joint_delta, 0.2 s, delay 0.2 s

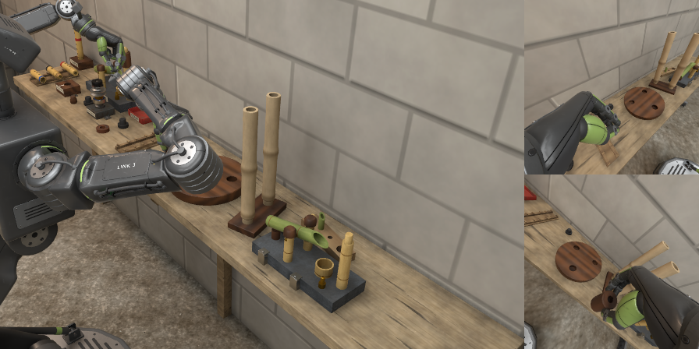R joints 119 56 -83 136 88 -89 74, 361 -157 284, 0 -1 -100, 99 12 0, 28, tips 14 24 124, 24 68 126, 6 67 125, -10 43 56, -22 42 51. L joints 124 74 -105 93 127 -68 10, 461 302 314, -18 -49 -86, -94 34 0, 0, tips 15 -41 124, 23 -50 125, 6 -49 125, -10 -42 60, -22 -40 55. Torso joints 348. Base. Camera -310 -1210 971, 58 62 -53, 75 -67 4

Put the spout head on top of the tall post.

R500501500499500500498485t502517496i498490497m500495498r500500500l500500500 L500500500501499500501500t500498499i499502499m500501500r500500500l500500500 B491395516
